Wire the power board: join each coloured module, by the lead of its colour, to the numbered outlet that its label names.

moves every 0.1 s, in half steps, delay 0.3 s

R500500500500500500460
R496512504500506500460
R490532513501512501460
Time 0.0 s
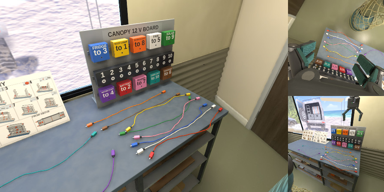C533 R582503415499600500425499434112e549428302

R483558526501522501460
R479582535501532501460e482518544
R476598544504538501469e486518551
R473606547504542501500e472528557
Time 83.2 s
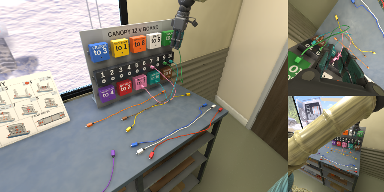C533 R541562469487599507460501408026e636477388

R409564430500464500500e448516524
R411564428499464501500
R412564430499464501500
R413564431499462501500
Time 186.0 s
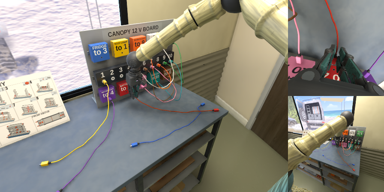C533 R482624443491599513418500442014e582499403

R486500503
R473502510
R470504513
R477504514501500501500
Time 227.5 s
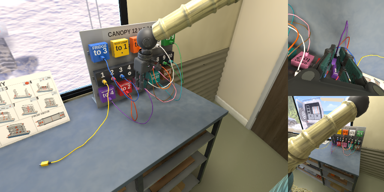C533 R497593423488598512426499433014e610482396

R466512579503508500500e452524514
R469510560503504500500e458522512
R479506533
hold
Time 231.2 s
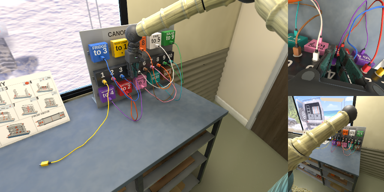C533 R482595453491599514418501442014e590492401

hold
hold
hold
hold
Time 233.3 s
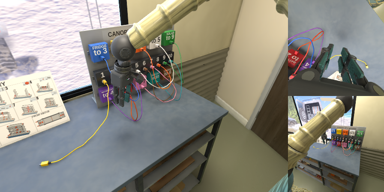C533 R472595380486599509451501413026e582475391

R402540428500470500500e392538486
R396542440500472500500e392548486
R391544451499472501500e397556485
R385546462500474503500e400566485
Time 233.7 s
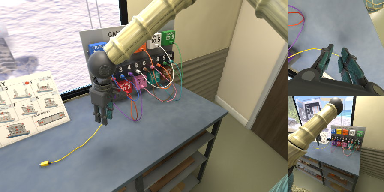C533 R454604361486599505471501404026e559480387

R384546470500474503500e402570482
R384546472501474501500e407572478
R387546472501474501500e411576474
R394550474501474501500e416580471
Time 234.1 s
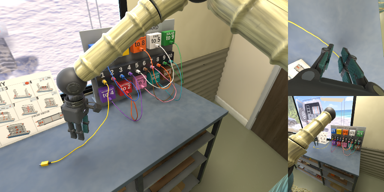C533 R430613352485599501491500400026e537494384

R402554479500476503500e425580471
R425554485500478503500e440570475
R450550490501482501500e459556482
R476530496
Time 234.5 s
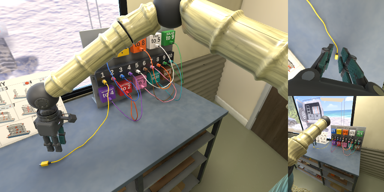C533 R407624346485599498510500401026e519511378

R490510501
hold
R500500500
hold
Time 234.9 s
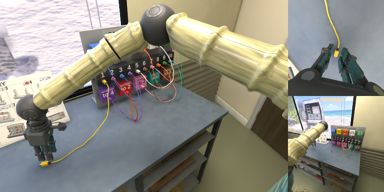C533 R400631345485599497518500402026e513519375

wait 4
R501502501
hold
hold
hold
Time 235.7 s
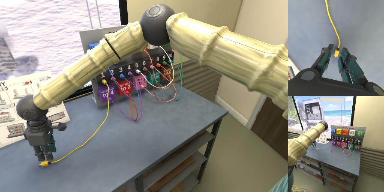C533 R400631345485599497518500402026e513519375

R501516496500498500500
R503534491500496500500
R503540491500496500500
R501534496
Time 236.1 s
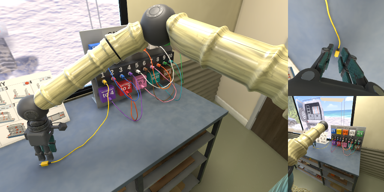C533 R401632345485599497518500402026e513519375

R501530496e497524503
R500526497e497524503
R500514500e499512501
hold
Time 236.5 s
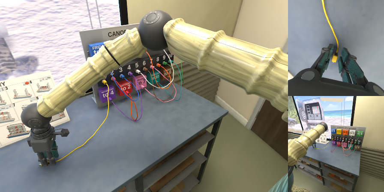C533 R401640343485599497520500402026e511524375

R500504500500500500474
hold
hold
hold
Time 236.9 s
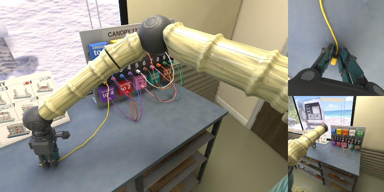C533 R401642343485599497520500402024e511525375

hold
hold
R500478503
R506452503
R523422506500506500500
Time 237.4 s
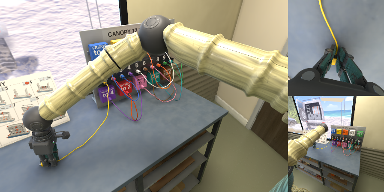C533 R401642343485599497520500402014e511525375

R547408510500510500500e550422521
R572410518500516500500e569418532
R592424524499522499500
R603432526497524500500
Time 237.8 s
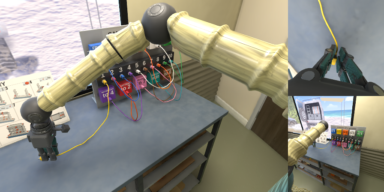C533 R406627345484599498516501401014e517513377

R606434526499526499500e593422528
R606434526499526499500
R606434529499524499500
R603434535499526499500e603434515
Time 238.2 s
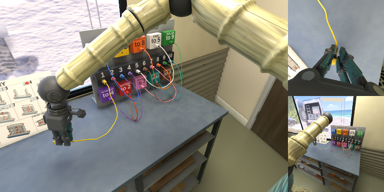C533 R427612350483599501499500400014e536495384

R599434542500526497500e606446515
R594434553500526497500e608454514
R588436567499528499500e608460511
R580440579499528499500e605470511
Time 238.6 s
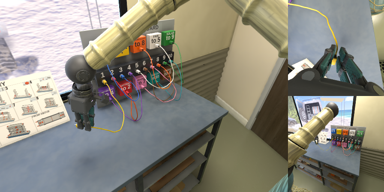C533 R449598358483599504480500402014e558480387

R571442587499528499500e598480509
R561446597500528497500e588488508
R550448606500528497500e576494505
R543452613500526497500e564498504
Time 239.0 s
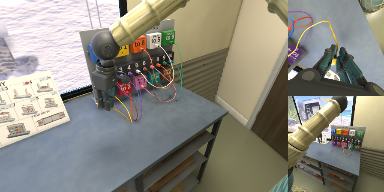C533 R466585374485599506461499408014e582473389

R537452616501526499500e554502505
R537454616501526499500e545504505
R535456616501526499500e538504504
R532458613500526500500e528504503
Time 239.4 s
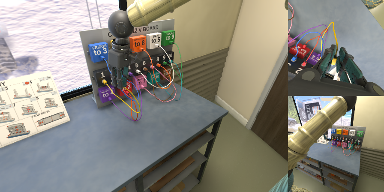C533 R476574397487599508444499417014e596473391

R527460612503526500500e518504501
R520466610503524500500e504506504
R512474605501524499500e489508506
R498486588501520499500e476510507
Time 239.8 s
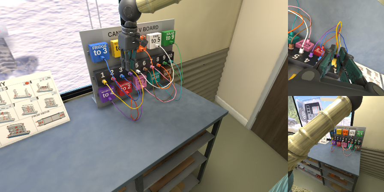C533 R483565422489599510429499430014e603475392

R488496567501516499500
R487498535
R494500511
R500498500501500501500
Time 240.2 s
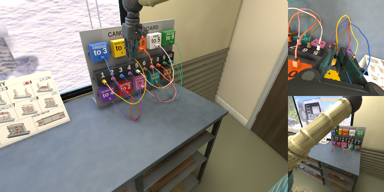C533 R483561441491599512419500441014e599477393

hold
hold
hold
hold
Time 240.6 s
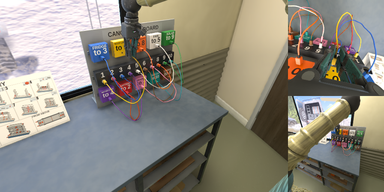C533 R483561442491599512419500442014e598477394

hold
R499498496
hold
hold
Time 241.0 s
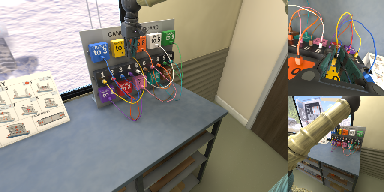C533 R482561442491599512419500442014e598477394

hold
R486500503
R473500510
R469500514
R473502516503502500500
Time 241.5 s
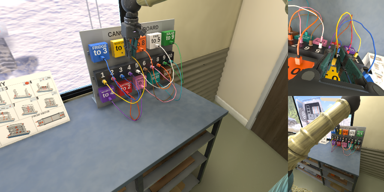C533 R482561442491599512419500442014e597477394

R482500516
R487498516503500503500
R487498518e494512506
R483502523504500504500
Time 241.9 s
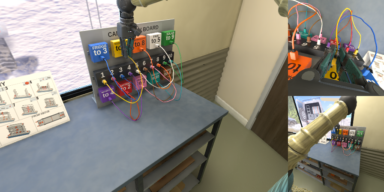C533 R476562445491599513418500442014e590478394

R482502524
R482502524506498503500
R482504524
hold
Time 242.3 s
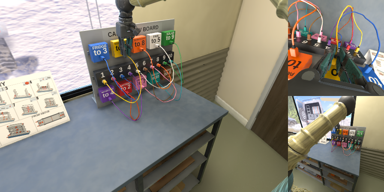C533 R475561448490599513418500443014e589480394

hold
R492502509504500504500
R500500497501500501500
R501498496500500500500
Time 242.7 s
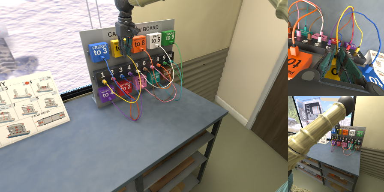C533 R475561448492599513419501442014e587480394

R500498494
hold
hold
R500498494500500500512
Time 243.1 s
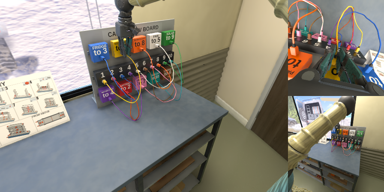C533 R475561448492599513419501442014e589479394

hold
hold
hold
hold
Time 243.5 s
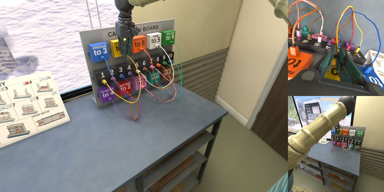C533 R475561447492599513418501442024e589479394

hold
hold
hold
R504480490500500500524e510496499
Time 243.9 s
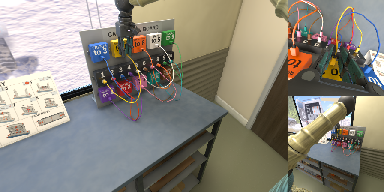C533 R475561447492599513419501442026e589479394

R511460480e521484493
R522444466e537472486
R534438452
R542438438
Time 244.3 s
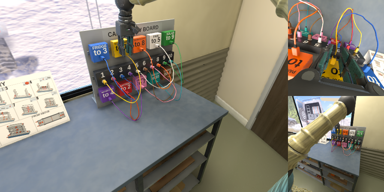C533 R476557446492599513418500442049e591477393

R548442429500500500500e568462474
R552444425e572468473
R552446425e568470471
R542452435e556476474
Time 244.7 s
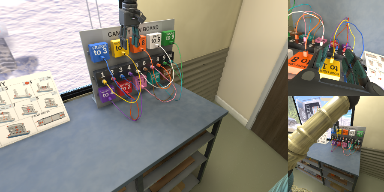C533 R485544433491599513418501442050e604469388

R531462449e542482480
R517480472
hold
R500502500
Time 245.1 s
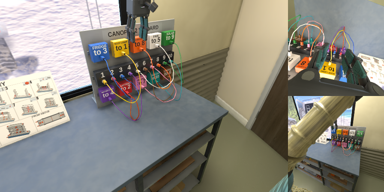C533 R495534420491599514418501442050e616464383

hold
hold
hold
hold
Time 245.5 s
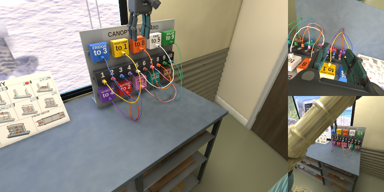C533 R496534419492599513418501442050e617463382

hold
hold
hold
hold
R499498499
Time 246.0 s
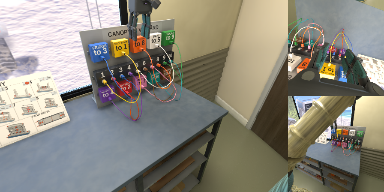C533 R496534419492599513418501442050e617463382

hold
hold
hold
hold
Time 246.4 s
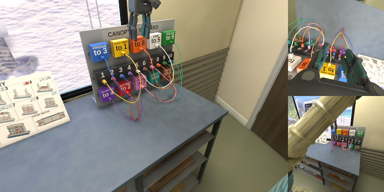C533 R495533419492599513418501442050e617463382

hold
hold
hold
hold
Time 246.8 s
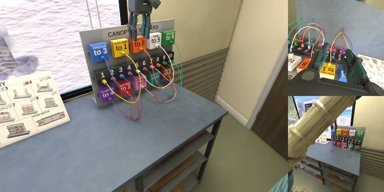C533 R495533419492599513418501442050e617463382

done
